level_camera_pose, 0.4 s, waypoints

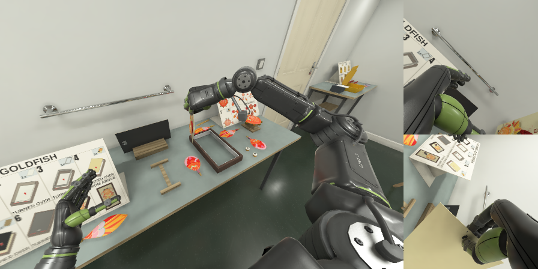R -35 247 476, -35 71 61, -91 -10 -40, 0, tips 16 40 122, 21 51 125, 4 50 125, -13 48 121, -27 49 109. L -284 348 217, 55 -10 83, 81 29 -51, 96, tips 15 12 123, 21 -106 124, 4 -106 125, -13 -107 122, -28 -104 102. Base. Camera 603, 0 60 80, 100 0 0
R491562369465571561409490460000t500500500i500500500m500500500r500500500l500500500 L429587304555490583581529449096t500500500i500500500m500500500r500500500l500500500 B500500500

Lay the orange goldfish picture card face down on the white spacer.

R498563373464570562420511441000t501512495i499488495m501498498r501497499
